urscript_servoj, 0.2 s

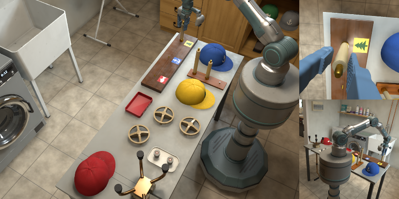R joints 11 60 69 0 51 -101, 707 -129 158, -1 0 -100, -100 -1 1, 34. Torso joints 323. Base. Camera -197 1198 1422, 41 -44 -80, -73 -68 0
servoj([0.1900, 1.0494, 1.2099, 0.0037, 0.8849, -1.7686])
rq_move(160)
set_torso([0.323])
set_base([0.000, 0.000, 0.0000])

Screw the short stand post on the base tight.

servoj([0.1991, 1.0615, 1.1840, -0.0025, 0.9002, -2.3227])
set_base([0.000, 0.000, -0.0001])
